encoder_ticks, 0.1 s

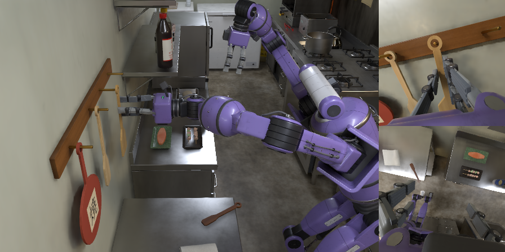R joints 169 88 -90 97 -59 115 -131, 465 -255 581, 20 1 -98, 0 -100 -1, 128. L joints 149 61 -111 89 24 -50 -78, 867 100 570, 100 0 0, 0 -100 -1, 17. Torso joints 401. Camera 643 1163 1132, 0 -86 -51, -100 0 -1
3972,3054,1026,3157,1376,3359,560,128,3746,2740,788,3059,2319,1481,1157,17,401

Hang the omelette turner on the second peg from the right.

3973,3053,1027,3155,1376,3361,560,128,3746,2717,772,3011,2321,1512,1164,0,400
